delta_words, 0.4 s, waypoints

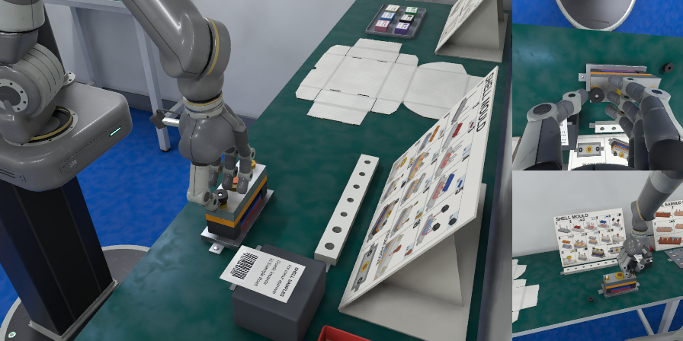R -89 551 655, 3 100 8, 41 -8 91, 33, tips 0 -29 175, 30 26 178, 0 27 178, -30 26 178. Camera 670, -3 61 79, 100 5 0

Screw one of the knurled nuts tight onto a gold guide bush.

R down 1 near 1 ccw 35 close 8t500504500i500496500m500495500r500496500
